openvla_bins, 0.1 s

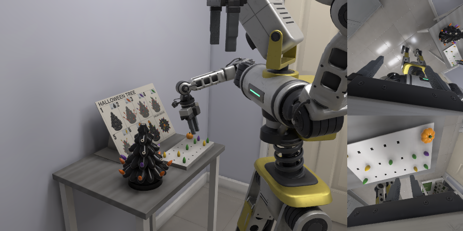R 100 69 1467, 27 93 25, 49 -35 80, 26. L 104 -158 677, 0 94 34, -14 -33 93, 110. Base. Camera 669, 0 -94 -34

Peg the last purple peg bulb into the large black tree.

133 126 146 123 134 129 61 128 128 128 128 128 128 255 128 128 128
